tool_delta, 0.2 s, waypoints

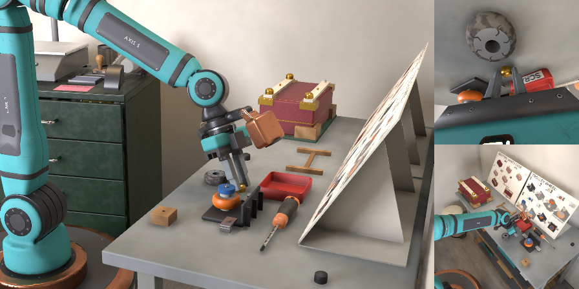R 60 512 1199, 33 90 -29, 67 0 75, 23. Camera 1329, 0 33 94, 100 -1 0

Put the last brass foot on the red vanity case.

R486508466500500500477
